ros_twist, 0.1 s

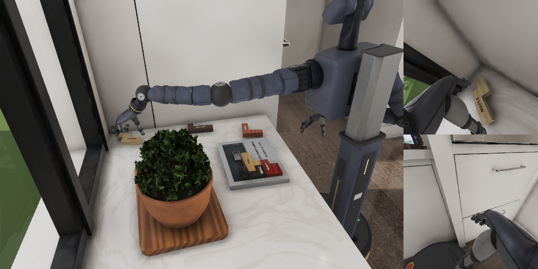R 236 -74 711, -33 49 -81, 83 56 -1, 96, tips 15 -12 123, 21 106 124, 4 106 125, -13 107 122, -28 104 102. L 352 891 947, -1 0 -100, -50 -86 0, 96, tips 15 12 123, 23 -106 124, 6 -107 125, -10 -40 66, -22 -40 59. Base. Camera -856 1036 1649, 78 -32 -53, -41 -91 -6

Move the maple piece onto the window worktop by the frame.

right_twist: {linear: {x: 0.000, y: 0.000, z: 0.000}, angular: {x: 0.00, y: 0.00, z: 0.00}}
right_gripper: {position: 0.096}
right_thumb: {thumb_x: 0.000, thumb_y: 0.000, thumb_z: 0.000}
right_index: {index_x: 0.000, index_y: 0.000, index_z: 0.000}
right_middle: {middle_x: 0.000, middle_y: 0.000, middle_z: 0.000}
right_ring: {ring_x: 0.000, ring_y: 0.000, ring_z: 0.000}
right_little: {little_x: 0.000, little_y: 0.000, little_z: 0.000}
left_twist: {linear: {x: 0.002, y: -0.004, z: -0.018}, angular: {x: 0.00, y: 0.00, z: 0.00}}
left_gripper: {position: 0.096}
left_thumb: {thumb_x: 0.000, thumb_y: 0.000, thumb_z: 0.000}
left_index: {index_x: 0.000, index_y: 0.000, index_z: 0.000}
left_middle: {middle_x: 0.000, middle_y: 0.000, middle_z: 0.000}
left_ring: {ring_x: 0.000, ring_y: 0.000, ring_z: 0.000}
left_little: {little_x: 0.000, little_y: 0.000, little_z: 0.000}
cmd_vel: {linear: {x: 0.000, y: 0.000}, angular: {z: 0.00}}
